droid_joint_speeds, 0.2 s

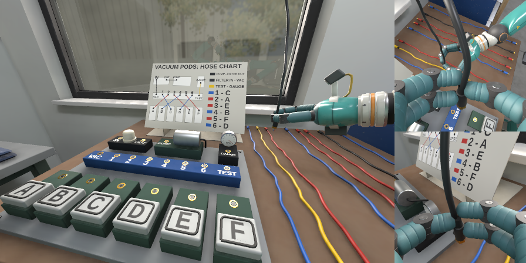R joints 63 82 -79 112 -67 -11 -117, 546 -209 146, 72 62 -30, 64 -77 -6, 3, tips 0 -13 129, 12 5 130, -12 9 130. L joints 98 43 -48 87 -71 71 -98, 483 -73 401, 7 -74 -67, -98 -19 10, 2, tips 0 12 129, 12 -5 132, -12 -9 130. Torso joints 480. Base. Head 0 23. Camera 200 0 250, 92 0 -39, 0 -100 0

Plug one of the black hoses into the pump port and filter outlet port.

[0.74, -0.33, -0.59, 0.07, 0.77, -0.12, -0.75, 1.00, 0.000, 0.000, 0.000, 0.000, 0.000, 0.000, 0.000, 0.000, 0.000, -0.53, 0.40, 0.30, 0.15, 0.28, 0.10, -0.74, 1.00, 0.000, 0.014, 0.015, 0.000, -0.011, 0.011, 0.000, -0.012, 0.012, 0.000, 0.000, 0.000, 0.00, 0.00, 0.00]
